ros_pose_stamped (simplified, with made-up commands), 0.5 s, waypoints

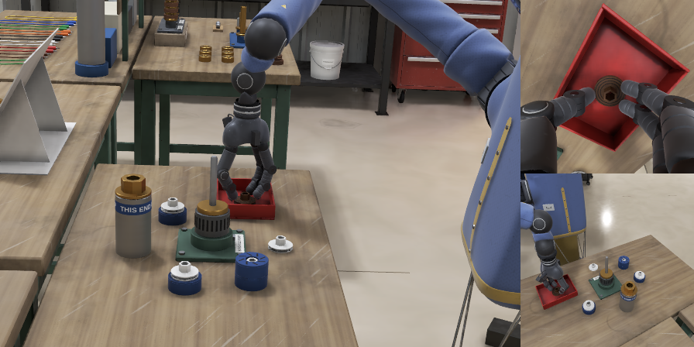R 672 -123 39, 0 0 -100, -79 -61 0, 34, tips 0 -29 176, 15 28 178, -15 28 178. Camera 491 1727 750, 7 -94 -34, -99 -9 5
pose: {position: {x: 0.6719, y: -0.1234, z: 0.0392}, orientation: {x: 0.898, y: -0.441, z: 0.000, w: 0.001}}
gripper: {position: 0.0344}
thumb: {thumb_x: 0.0000, thumb_y: -0.0286, thumb_z: 0.1765}
index: {index_x: 0.0152, index_y: 0.0282, index_z: 0.1780}
middle: {middle_x: -0.0152, middle_y: 0.0283, middle_z: 0.1780}

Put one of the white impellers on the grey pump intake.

pose: {position: {x: 0.6515, y: -0.0774, z: 0.0830}, orientation: {x: 0.906, y: -0.423, z: 0.000, w: -0.002}}
gripper: {position: 0.0198}
thumb: {thumb_x: 0.0000, thumb_y: -0.0192, thumb_z: 0.1753}
index: {index_x: 0.0152, index_y: 0.0206, index_z: 0.1773}
middle: {middle_x: -0.0152, middle_y: 0.0208, middle_z: 0.1773}
